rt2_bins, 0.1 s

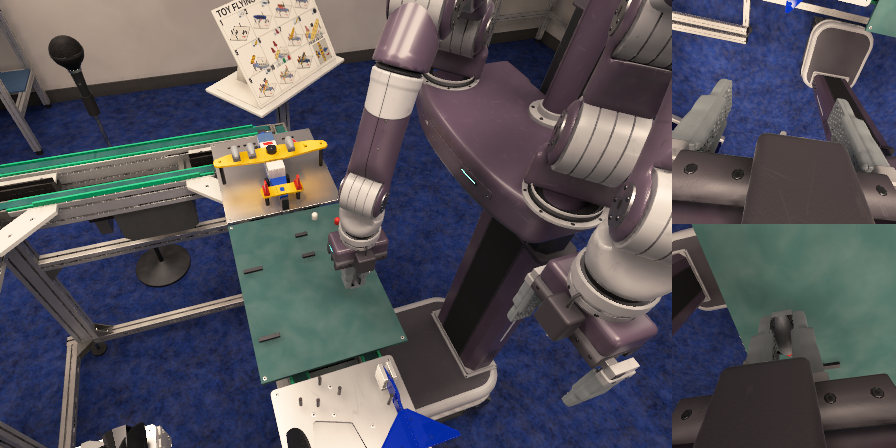R 363 101 1008, 1 0 -100, 100 -1 1, 18. L 252 400 1234, 0 0 -100, 0 -100 0, 94. Base. Camera 563 522 1685, -23 -62 -75, -95 32 3

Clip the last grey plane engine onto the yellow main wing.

0 127 112 133 128 128 128 223 128 128 128 128 128 128 0 128 128 128
